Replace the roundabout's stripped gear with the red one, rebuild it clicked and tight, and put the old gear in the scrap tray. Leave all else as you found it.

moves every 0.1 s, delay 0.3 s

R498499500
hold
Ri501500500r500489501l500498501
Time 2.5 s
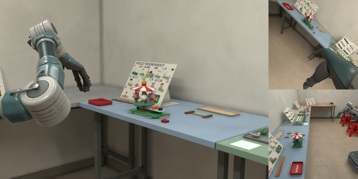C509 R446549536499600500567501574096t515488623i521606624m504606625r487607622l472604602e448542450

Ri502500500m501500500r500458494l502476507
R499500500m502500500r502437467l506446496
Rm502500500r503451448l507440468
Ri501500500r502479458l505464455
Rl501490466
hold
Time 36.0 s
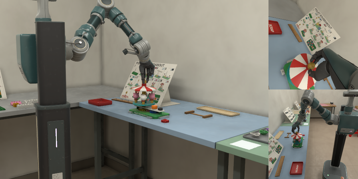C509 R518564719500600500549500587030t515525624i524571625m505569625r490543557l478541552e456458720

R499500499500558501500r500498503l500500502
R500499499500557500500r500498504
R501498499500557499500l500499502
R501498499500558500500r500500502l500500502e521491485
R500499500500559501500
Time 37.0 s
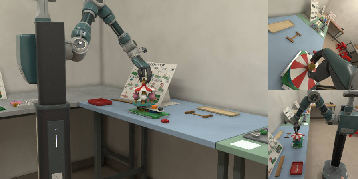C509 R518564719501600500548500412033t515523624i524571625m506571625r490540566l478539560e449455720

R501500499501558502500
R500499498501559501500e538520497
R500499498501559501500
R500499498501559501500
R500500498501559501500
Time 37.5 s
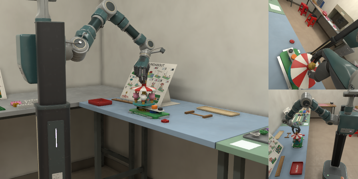C509 R518564719501600500447501415033t515523624i524571625m506571625r490540566l478539560e466465722

R500500498501559501500e523505487
R500499498501559501500
R500499497501559501500
R500500498501558500500e499501501
R500499499501558500500
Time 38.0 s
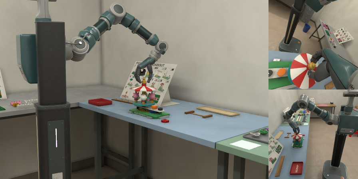C509 R517564719500600499400500506033t515523624i524571625m506571625r490540566l478539560e476468717

R499499499501558500500
R499499498501558500500
R499499498501559500500
R499499499501558500500
R498500499500541500500
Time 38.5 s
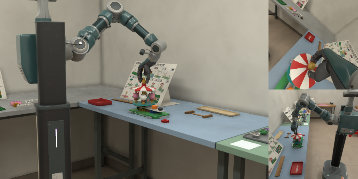C509 R518564719500600500457500591033t515523624i524571625m506571625r490540566l478539560e472464717

R499500499500518499500
R500500499
hold
R499499499500499500500t500501500i500499500m500499500
R499499499t500504500i500495500m500495500
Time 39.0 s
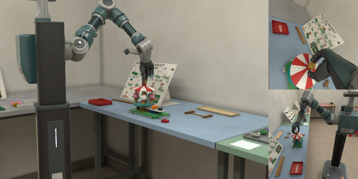C509 R518564719500600501516499599033t515523624i524571625m506571625r490540566l478539560e463461719

hold
Rt500504500i500495500m500495500
Rt500504500i500495500m500495500
Ri500499500m500495500
Rt500499500i500499500m500499500
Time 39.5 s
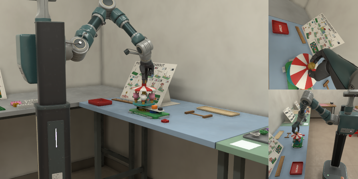C509 R518564718500600500515499599024t515527624i524566625m506566625r490540566l478539560e463461719

Rt501506498i499496498m500497498r500500499l500500499
Rt501511497i499493498m500495497r500500497l501500497
R499500499500484500500t501509498i499494499m500495498
R500499499500462500500t501510498i499494499m500495498r500500497l501501497
R500499499499448500500r500500497
R500499498499442499500t501511497i499494498r500500497l500500498
R499499498500440499500t500512497i499492498m500494498r500500497l500500498
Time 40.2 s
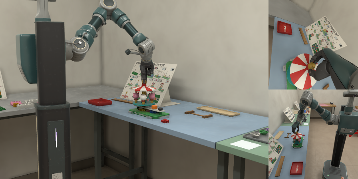C509 R518564719500600501489500599020t515529624i523564626m506563625r490540563l479540556e467462718

R499500498500440500500t501513496i499491497m500493497l500500498
R500500499499441500500t501514496i499490497r500501497l500501498
R500499499499441499500m499492497l500501498e505510505
R500499498499440499500l500501498
R500500498499440500500r499501499
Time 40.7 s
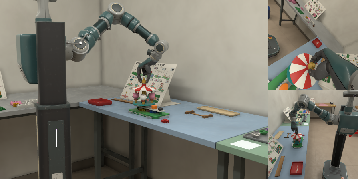C509 R518564719500600500407500538019t515530624i523565625m507563625r491540558l479541553e475469719

R500500499499441499500
R500499499500441499500e479496510
R500499499500440499500m500493497r500502499
R500500499499440499500e470488507
R500499499499440498500
